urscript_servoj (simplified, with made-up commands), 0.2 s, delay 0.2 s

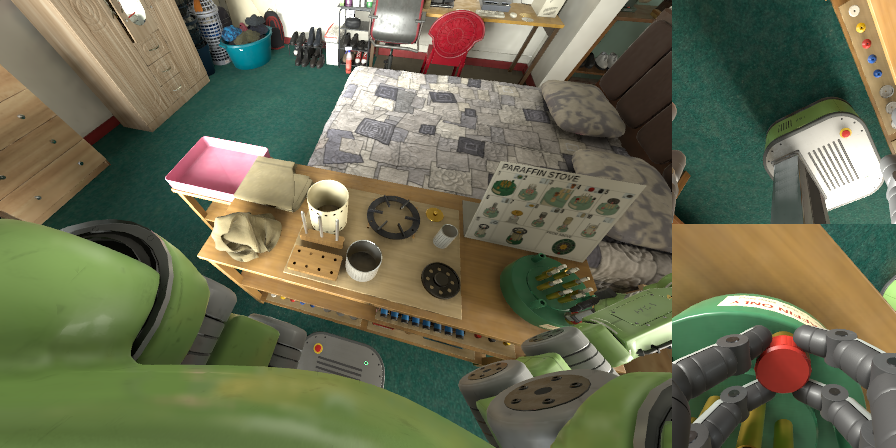R joints 54 16 45 41 135 127 -54, 385 -619 105, 0 0 -100, -71 71 0, 12, tips 19 -14 146, 18 14 146, -18 12 145, -18 -13 145. L joints 90 -26 50 84 53 -138 113, 84 526 60, 0 0 -100, 87 -50 0, 126, tips 18 74 147, 18 -74 147, -18 -74 147, -18 74 147. Torso joints 754. Base. Camera 99 16 787, 51 14 -85, 26 -97 0
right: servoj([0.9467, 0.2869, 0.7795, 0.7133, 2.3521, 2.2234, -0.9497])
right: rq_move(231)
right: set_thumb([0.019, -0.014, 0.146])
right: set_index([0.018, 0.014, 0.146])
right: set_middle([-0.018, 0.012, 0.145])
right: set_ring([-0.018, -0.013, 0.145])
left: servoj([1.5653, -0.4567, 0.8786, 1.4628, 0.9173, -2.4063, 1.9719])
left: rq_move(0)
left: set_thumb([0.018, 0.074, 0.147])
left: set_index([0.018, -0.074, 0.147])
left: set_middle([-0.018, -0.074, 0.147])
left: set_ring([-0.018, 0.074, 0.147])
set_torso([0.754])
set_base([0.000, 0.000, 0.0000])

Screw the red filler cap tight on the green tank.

right: servoj([0.9477, 0.3199, 0.6709, 0.8266, 2.3123, 2.2871, -0.1935])
right: rq_move(255)
right: set_thumb([0.019, -0.006, 0.143])
right: set_index([0.018, 0.003, 0.141])
right: set_middle([-0.018, 0.005, 0.142])
right: set_ring([-0.018, -0.003, 0.141])
left: servoj([1.5670, -0.4556, 0.8778, 1.4620, 0.9175, -2.4058, 1.9701])
